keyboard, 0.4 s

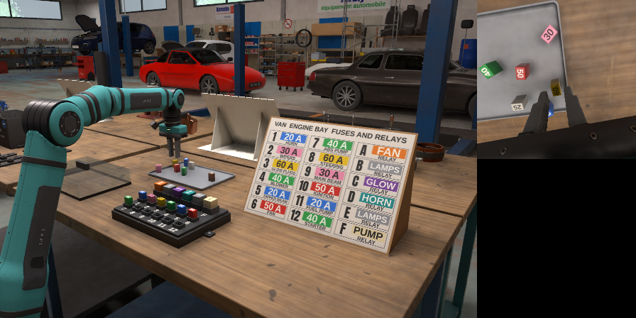R -261 422 1508, 0 100 0, -84 0 55, 24. Base. Camera 483, 0 28 96, 100 1 0

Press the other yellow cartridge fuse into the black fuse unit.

> d1 f12
